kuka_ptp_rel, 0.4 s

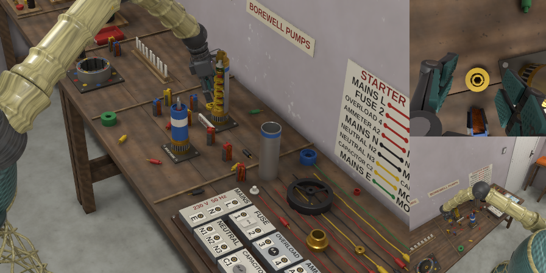R joints 119 -10 8 74 -24 -38 74, 932 -83 63, 19 -19 -96, -68 -73 0, 62. Torso joints 639. Base. Camera -386 -1409 1248, 56 58 -59, 72 -70 -1

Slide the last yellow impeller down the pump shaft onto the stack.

PTP_REL {A1 -0.48, A2 -0.02, A3 -0.12, A4 -0.34, A5 0.00, A6 0.12, A7 -0.02}
